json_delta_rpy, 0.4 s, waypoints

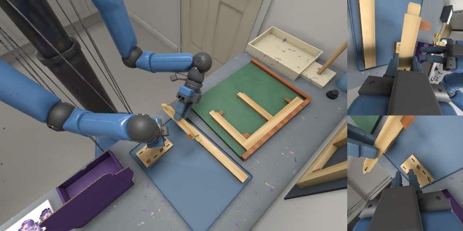R 448 98 146, -15 31 -94, 80 -52 -30, 22. L 438 207 151, 22 -70 -68, -2 -70 71, 35. Base. Camera 705 -31 776, -40 31 -86, 66 75 -4

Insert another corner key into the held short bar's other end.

{"right": {"position": {"x": -37.5, "y": -16.9, "z": -29.1}, "rotation": {"roll": -13.5, "pitch": -7.5, "yaw": 28.1}}, "left": {"position": {"x": -0.1, "y": 0.1, "z": 0.2}, "grip": 0.00}, "base": {"forward": 0.0, "left": -0.1, "turn_left": 0.0}}
